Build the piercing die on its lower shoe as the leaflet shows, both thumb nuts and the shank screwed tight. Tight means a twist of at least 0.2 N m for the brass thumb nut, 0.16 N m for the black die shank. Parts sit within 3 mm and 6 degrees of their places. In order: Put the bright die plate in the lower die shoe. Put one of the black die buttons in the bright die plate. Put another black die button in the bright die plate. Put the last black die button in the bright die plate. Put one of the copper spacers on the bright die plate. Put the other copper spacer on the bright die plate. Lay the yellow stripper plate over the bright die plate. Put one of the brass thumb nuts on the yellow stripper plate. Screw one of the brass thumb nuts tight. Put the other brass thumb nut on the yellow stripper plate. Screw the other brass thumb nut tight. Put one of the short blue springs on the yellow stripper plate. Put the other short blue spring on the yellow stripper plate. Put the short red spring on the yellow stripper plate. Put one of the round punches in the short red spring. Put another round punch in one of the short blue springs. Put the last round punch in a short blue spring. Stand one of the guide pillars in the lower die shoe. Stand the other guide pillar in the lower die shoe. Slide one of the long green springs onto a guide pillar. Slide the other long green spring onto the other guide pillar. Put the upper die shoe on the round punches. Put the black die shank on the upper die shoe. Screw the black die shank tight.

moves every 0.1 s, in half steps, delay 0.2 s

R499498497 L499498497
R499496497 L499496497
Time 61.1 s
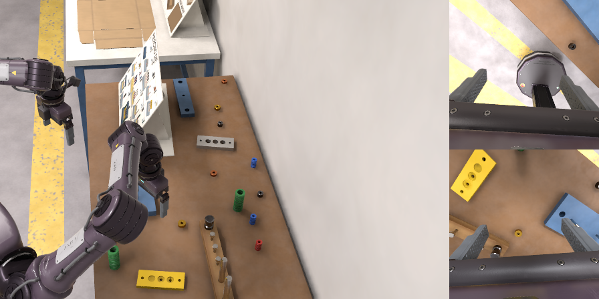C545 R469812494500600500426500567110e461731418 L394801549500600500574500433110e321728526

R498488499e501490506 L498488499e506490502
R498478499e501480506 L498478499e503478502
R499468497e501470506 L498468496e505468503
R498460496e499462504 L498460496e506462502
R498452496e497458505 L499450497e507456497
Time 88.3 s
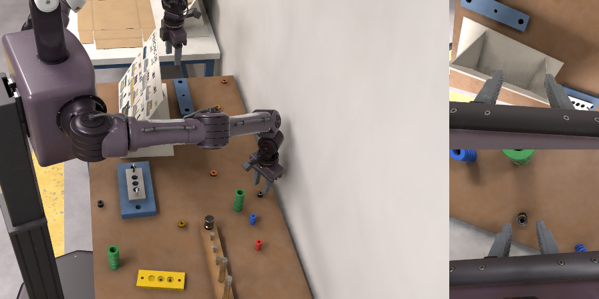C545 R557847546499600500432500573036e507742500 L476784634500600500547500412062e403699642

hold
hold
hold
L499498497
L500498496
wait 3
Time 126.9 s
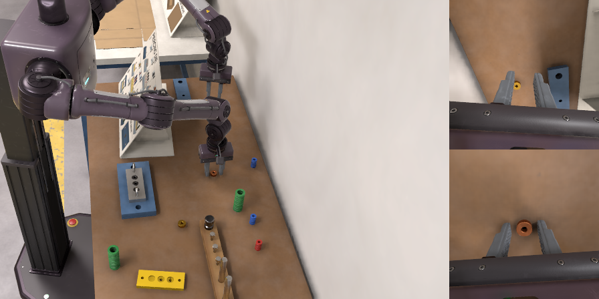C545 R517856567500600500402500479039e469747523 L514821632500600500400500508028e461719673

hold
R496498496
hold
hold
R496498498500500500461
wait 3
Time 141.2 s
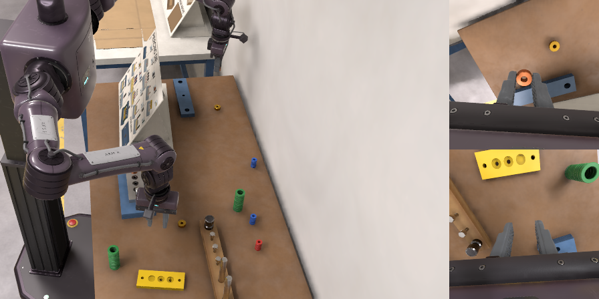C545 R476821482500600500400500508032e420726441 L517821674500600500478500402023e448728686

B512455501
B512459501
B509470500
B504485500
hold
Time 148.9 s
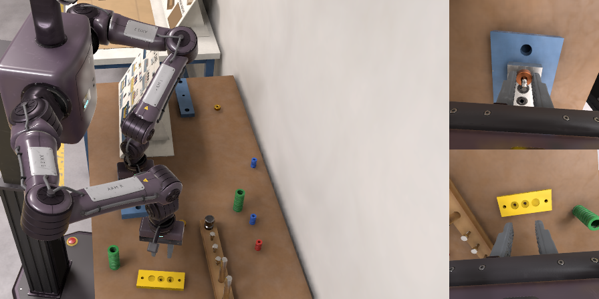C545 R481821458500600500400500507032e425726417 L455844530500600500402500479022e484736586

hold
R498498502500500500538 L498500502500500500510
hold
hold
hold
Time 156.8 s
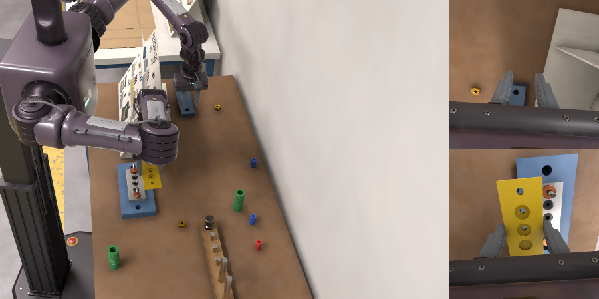C545 R464830542500600499402500478054e476732475 L492821617500600500402500479032e444724666

R498496498500502498500
hold
R498494498500500500500
R498494498
R496496498
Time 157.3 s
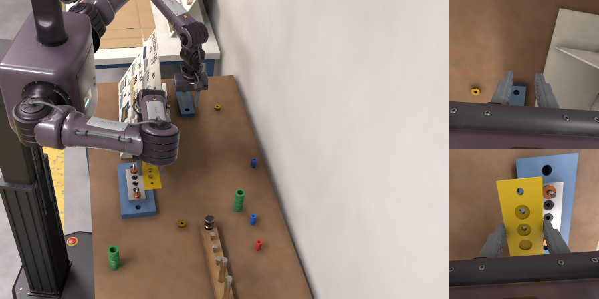C545 R464831542500600499402500479054e476732476 L492821617500600500402500479032e444724666

R484500499502500502500
R468502503
R456504504502500504500
R450506506502500506500
R456504504502500504500e501508508
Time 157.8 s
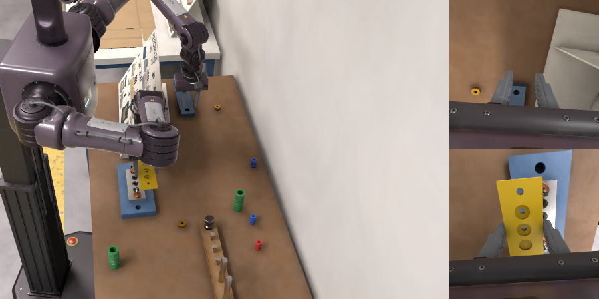C545 R459832542498600501402498479054e476734476 L492821617500600500402500479032e444724666

R466502503502500502500e502500504
R482498500502500502500
hold
hold
hold
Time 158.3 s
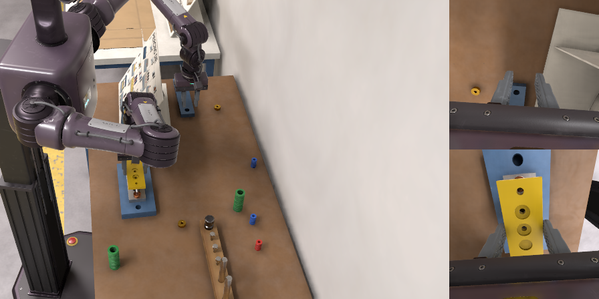C545 R452833543496600502402496479054e476736477 L492821617500600500402500479032e444724666

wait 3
R498496496
hold
hold
R498496498
hold
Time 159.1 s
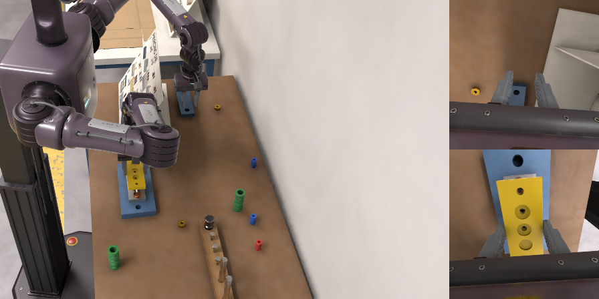C545 R452833543495600502402496479054e476736477 L492821617500600500402500479032e444724666

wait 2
R498496500
R498500498
R498506498
R498508498
R498506498
R498506498
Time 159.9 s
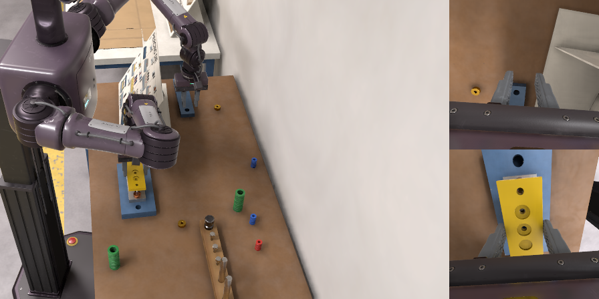C545 R452835543495600502402496479054e476737477 L492821617500600500402500479032e444724666

R500506498
R500504496
R502504496
R502506498
R502508498
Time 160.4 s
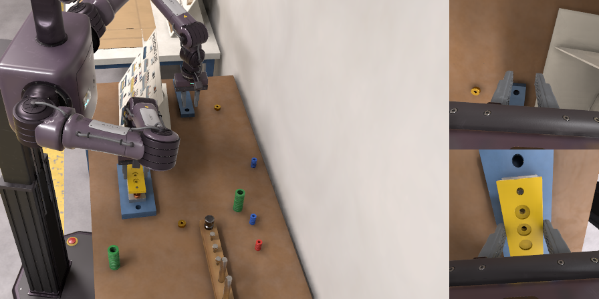C545 R452838543495600502402496479054e476739477 L492821617500600500402500479032e444724666

R502508498
R502508496500500498500
R500508498498500494500
R498506498495500492500
R498504500495500492500
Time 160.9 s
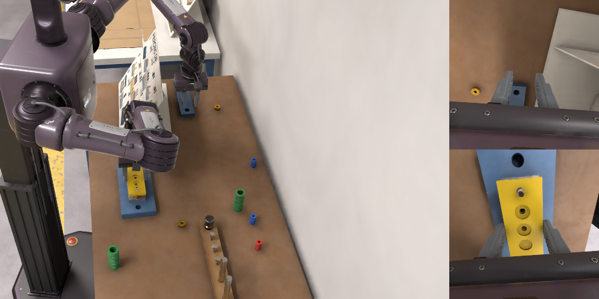C545 R452841543496600502402497479054e476741479 L492821617500600500402500479032e445724666

R496502500
R498500498500500498500
hold
hold
R498500498500500500510
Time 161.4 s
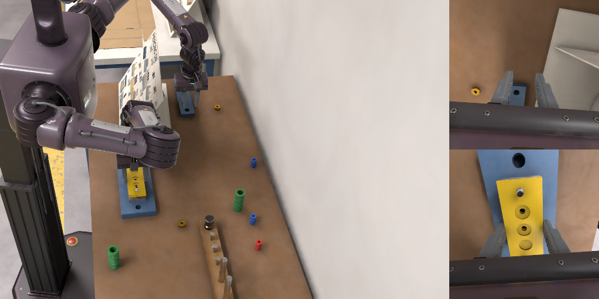C545 R452843543500600500402500479054e476742481 L492821617500600500402500479032e444724666

R498500498500500500508
hold
hold
R496494498
R496476498
R507460493500496500500
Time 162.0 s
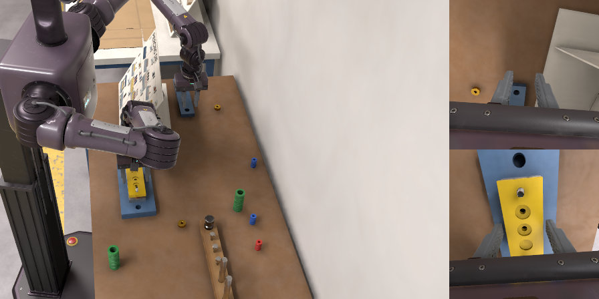C545 R452843543500600500402500479063e476742481 L492821617500600500402500479032e444724666

R541452481500484500500
R569458466500470500500
R590484448500460500500e489458445
R597512434500456500500e485472445
R594526424500454500500e484484447 Le504498498
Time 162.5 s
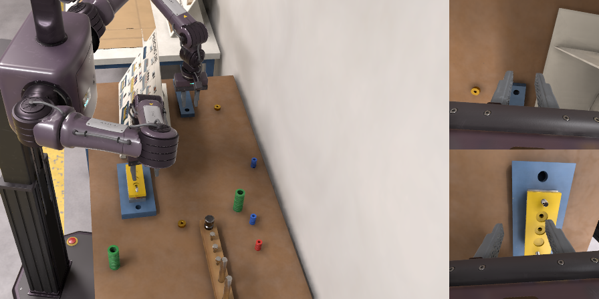C545 R463833538500600500407500464062e475734474 L492821617500600500402500479032e444724666

R583532419500454500500e484488449
R573538416500456498500
R559542419500460498500
R541536436502470498500e487518469
R523526458502482500500e490528475 Le504498498
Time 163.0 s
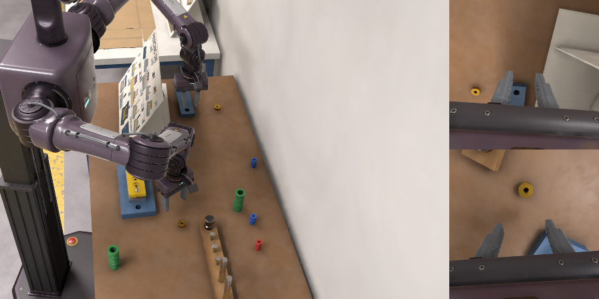C545 R488842517500600499430499428062e471729460 L492821617500600500402500479032e444724666

R508514479500492500500e495520488
R499502494
hold
hold
hold
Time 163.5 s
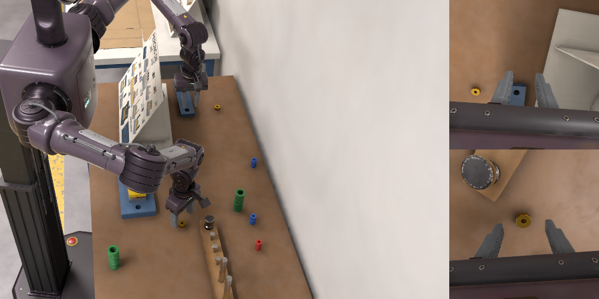C545 R492847509500600500439500420062e469733454 L492821617500600500402500479032e444724666

R498508498500500498478
R498518498
R498528500
R498534500e503530508
R498528498e498532500
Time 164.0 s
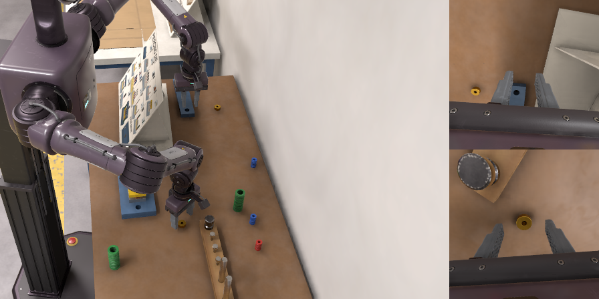C545 R493850509501600500439500421062e469734455 L492821617500600500402500479032e444724666

R498516498e496528496
R498506496e498514498
hold
hold
hold
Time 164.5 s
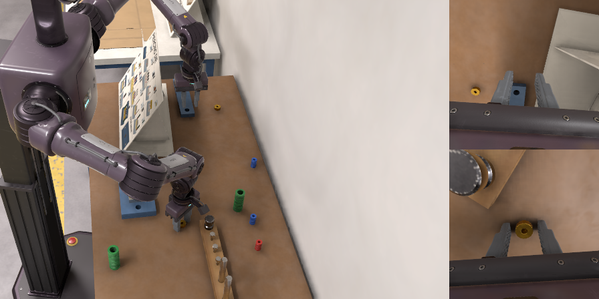C545 R493855509501600500439500421040e469740455 L492821617500600500402500479032e444724666

R498500500500500500460
hold
hold
hold
hold
hold
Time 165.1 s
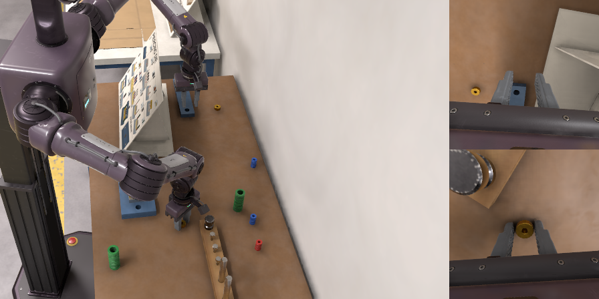C545 R493855509500600500439500421025e469740455 L492821617500600500402500479032e444724666

R498496498
R498486498
R494474502500502500500
R478460520500510500500
R457448542500520500500
R439446563500528500500
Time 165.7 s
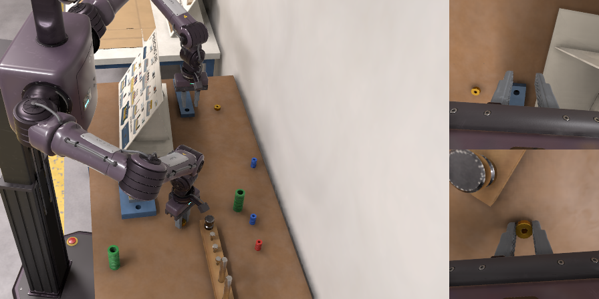C545 R492853510500600500439500421024e468739454 L492821617500600500402500479032e444724666

R426452576500532500500
R423460581500534502500e522500552
R423464583500536502500
R421466585500538500500e524500576
R419470583500538500500e522488592
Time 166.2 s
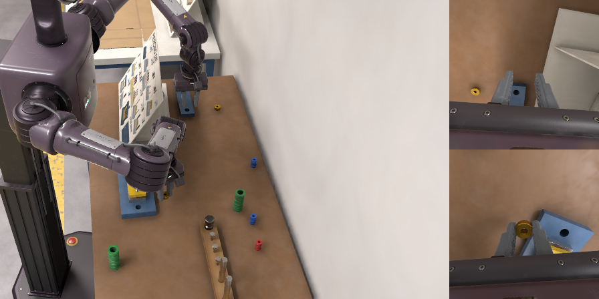C545 R476839527500600500420500440024e472737462 L492821617500600500402500479032e444724666

R423474581500536500500e518474599
R428478576500534500500e510480597
R441488559500528502500e503490578
R459496540502520502500e499490556
R479502516502510500500e498490526
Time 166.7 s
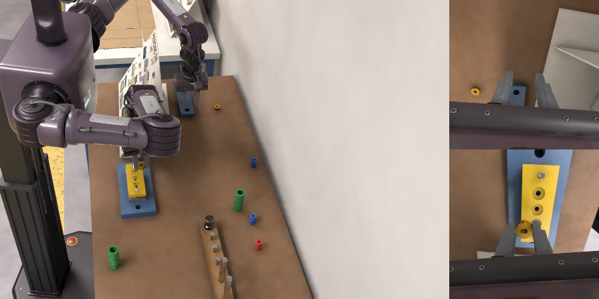C545 R453831552500600499404500473024e476734491 L492822618500600500402500479032e445724666

R494500502
hold
hold
hold
hold
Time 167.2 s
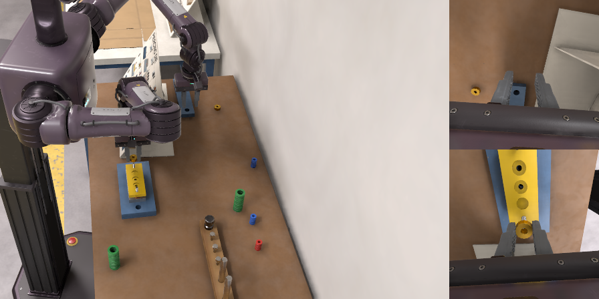C545 R449832556500600500402500479024e476732495 L492821617500600500402500479032e445724666

R496502498
R498506498
R498510498
R498510498
R498506498
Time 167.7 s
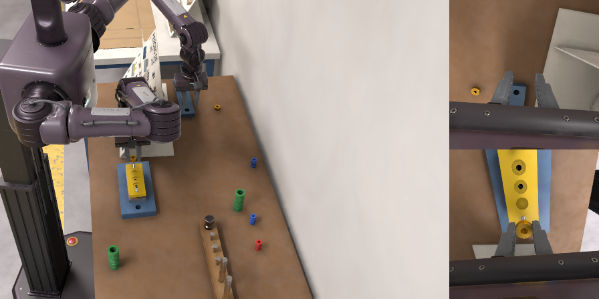C545 R449832556500600500402500479024e476733495 L492821617500600500402500479032e445724666

R498504498
R498504498
hold
R498502498
R498504498
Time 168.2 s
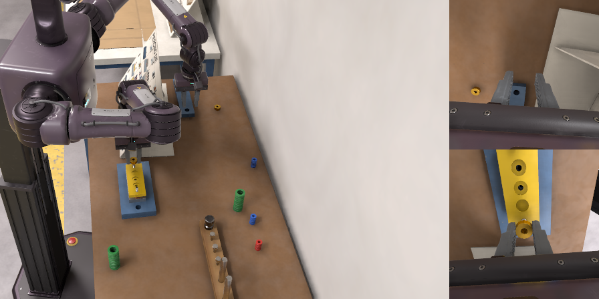C545 R449835556500600500402500479024e476734495 L492821617500600500402500479032e445724666

R498506498
R498508498
R498510498
R498510498
R498510498
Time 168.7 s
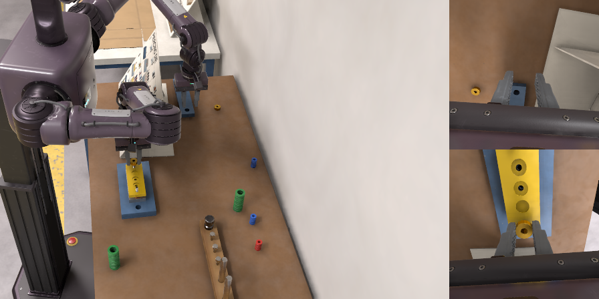C545 R449836556500600500402500479024e476735496 L492821617500600500402500479032e445724666

R498506498
hold
hold
R498500498500538500500
R498500498500578500500
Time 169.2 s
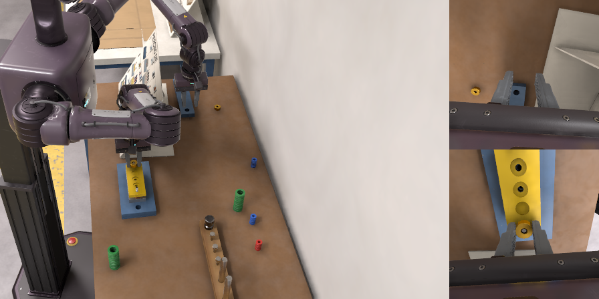C545 R449838556500600500402500479024e476736496 L492821617500600500402500479032e445724666

R498500498500590500500e499524490
R498500498500590500500e500506498
R498500498500590500500e500500500
R498500498500582500500
R498500498500550500500
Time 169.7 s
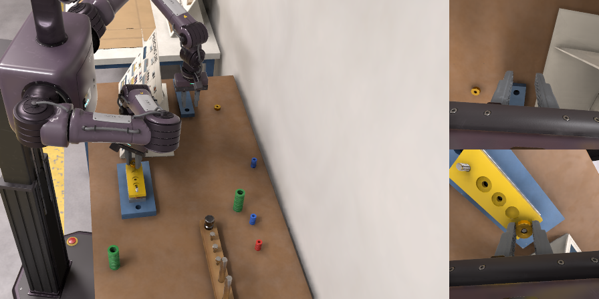C545 R449838556500600500413500549024e476740494 L492821617500600500402500479032e445724666

R498500498500518500500
hold
hold
R498502498500496500511
R498502498500484500500
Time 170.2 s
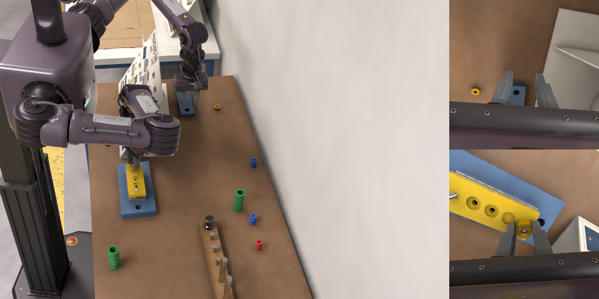C545 R449838556500600500433500574024e476742493 L492821617500600500402500479032e445724666

R498502498500446500500e501478512
R498502498500406500500
R498502498500388500500
R498498498500386500500
R498498498500388500500e498462522
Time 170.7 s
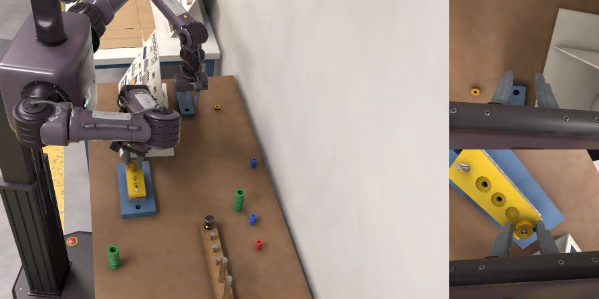C545 R449839556500600500405500532035e476738495 L492821617500600500402500479032e445724666

R498498498500388500500
R498498498502386500500
R498498498502386500500e497482510
R498498498500388500500e500494502
R498500498500388500500e500500502
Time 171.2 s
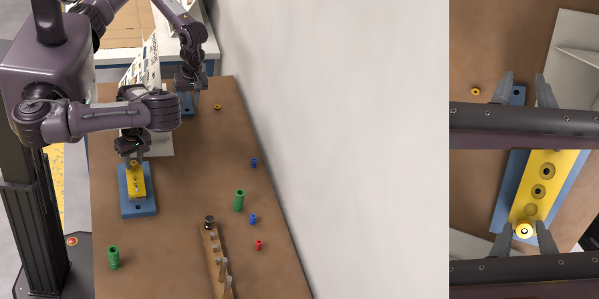C545 R449839556500600500428500430035e475729500 L492821617500600500402500479032e444724666

R496500498500386500500e502506496
R496498498502388500500
R498498498502388500500e500500498
R498498498500394498500
R498500498500436500500
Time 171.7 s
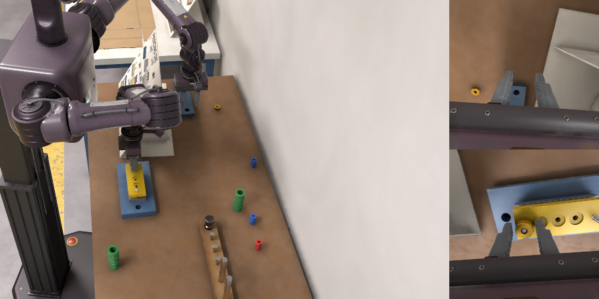C545 R449839556500600500528500404035e475727501 L492821617500600500402500479032e445724666

R498500498500478500500
hold
hold
R498498498500506500466
R498498498500516500500
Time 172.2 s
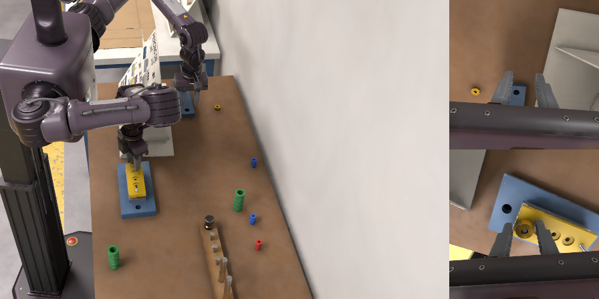C545 R449839556500600500564500423035e475726502 L492821617500600500402500479032e445724666

R498500498500554500500
R498500498500592500500
R498500498500608500500
R498498498500612498500
R498500498500614498500
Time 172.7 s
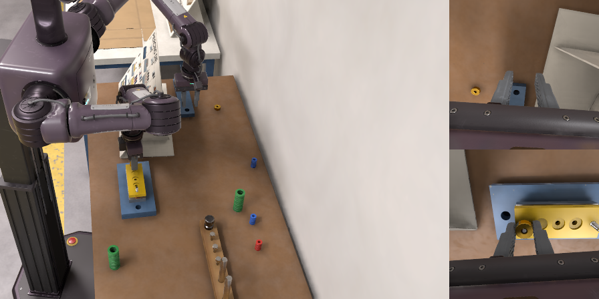C545 R449839556500600500518500402024e476731499 L492821617500600500402500479032e445724666

R498500498500614500500
R498500498500612500500e499528488
R498500498500612500500e500506498
R498500498500614500500e500504498
R498500498500614500500e500496502
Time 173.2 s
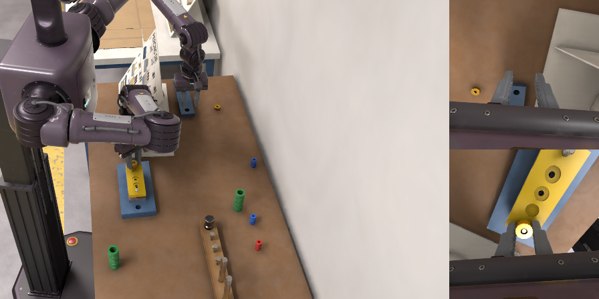C545 R449839556500600500421500439024e476741494 L492821617500600500402500479032e445724666

R498498498500614500500e500500500
R498500498500612500500e500496502
R498500498500612500500
R498500498500606500500e497522492
R498498498500566500500
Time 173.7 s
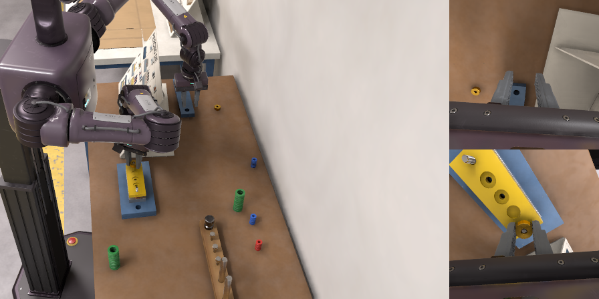C545 R449839556500600500409500541024e476740494 L492821617500600500402500479032e445724666

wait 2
R498498498500500500500
R498498498500500500511
R498498498500496500500
R498498498500486500500
R498498498500446500500
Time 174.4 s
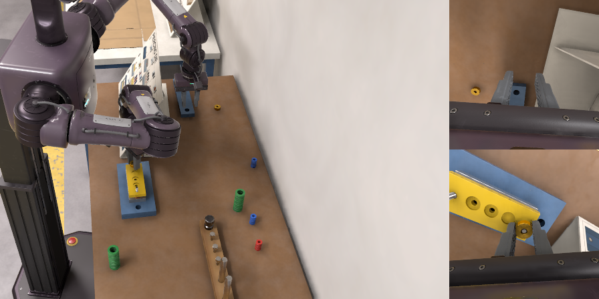C545 R449839556500600500432500574024e476743493 L492821617500600500402500479032e445723666

R498498498500406500500
R498498498500390500500e502464518
R498498498500388500500
R498500498500388500500
R498500498500388500500e498464522
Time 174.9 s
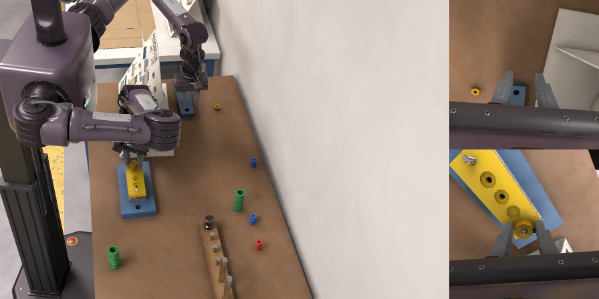C545 R449839556500600500401500510035e476736496 L492821617500600500402500479032e445724666

R498498498500386500500
R498498498502386500500
R498498498502388500500e498486504
R498500496500388500500e500500500
R496500498500388500500e500498502
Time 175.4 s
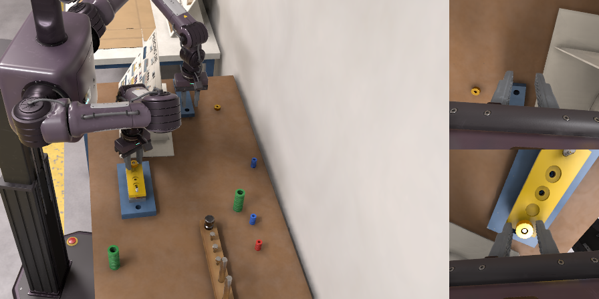C545 R449839556500600500436500423035e475728500 L492821617500600500402500479032e445724666

R498498498500386500500e500504498 Le502502500
R498498498500386500500e500500500
R498500498502396500500e500504498
R498500498502436500500
R498500498500478500500
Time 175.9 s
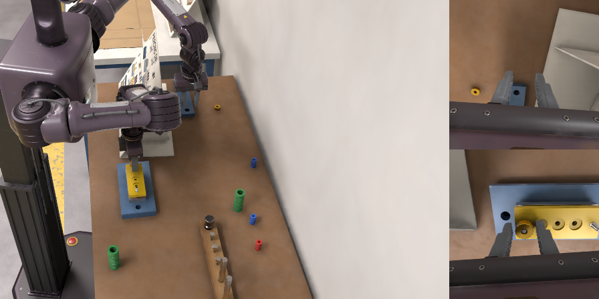C545 R449839556500600500539500408035e475728501 L492822617500600500402500479032e445724666

R498498498
hold
R498498498500502500466
R498498498500504500500
R498500498500514500500
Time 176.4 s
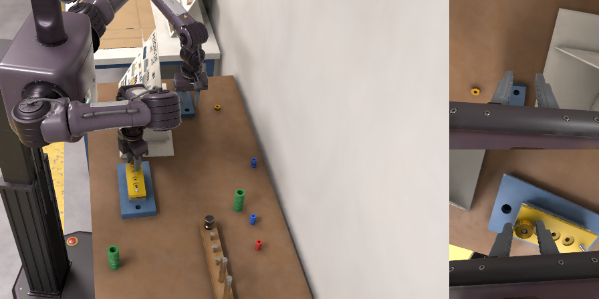C545 R449839556500600500563500423035e475728501 L492821617500600500402500479032e445724666

R498500498500554500500
R498498498500594498500
R498498498500610498500
R498498498500612500500
R498498498500612500500
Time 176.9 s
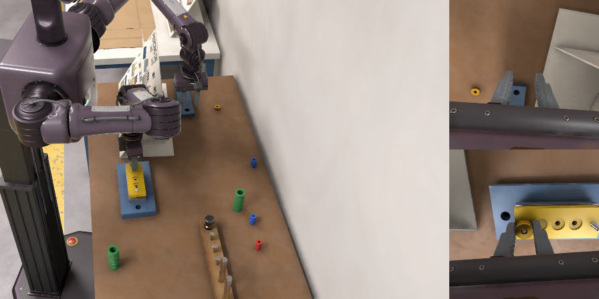C545 R449839556500600500518500402025e476732498 L492821617500600500402500479032e445724666

R498498498500612500500
R498498498500614500500e500508496
R498498498500614500500e500500500
R498498498500614498500e500498502
R498498498500614500500e500502498
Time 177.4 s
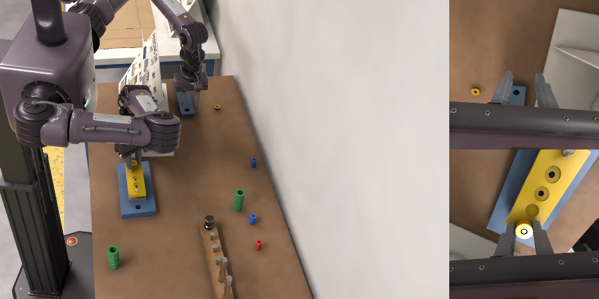C545 R449839556500600500415500448025e476741494 L492821617500600500402500479032e445724666

R498498498500612500500e500496502
R498498498500612500500e500500500
R498498498500612500500e498508500
R498498498500606500500e498504502
R498498498500566500500
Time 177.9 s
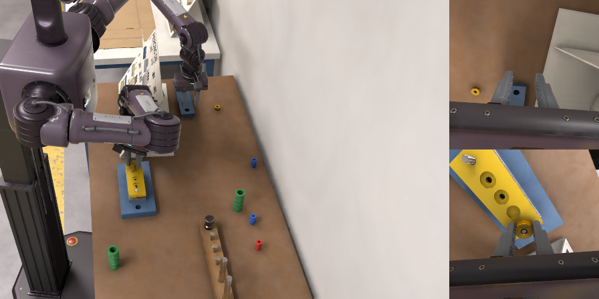C545 R449839556500600500409500542025e476741494 L492821617500600500402500479032e445724666

hold
hold
hold
R498498498500496500510
R498498498500486500509
R498498498500446500500
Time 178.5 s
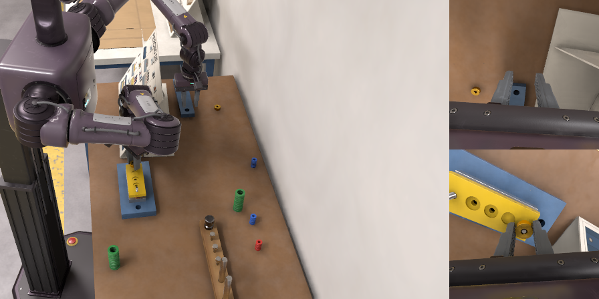C545 R449839556500600500432500574025e476742494 L492821617500600500402500479032e445724666

R498498498500406500500e501468516
R498498498500390500500
R498500498500388500500e500462518 Le504498498
R498500498502388500500
R498498498502388500500e497458516
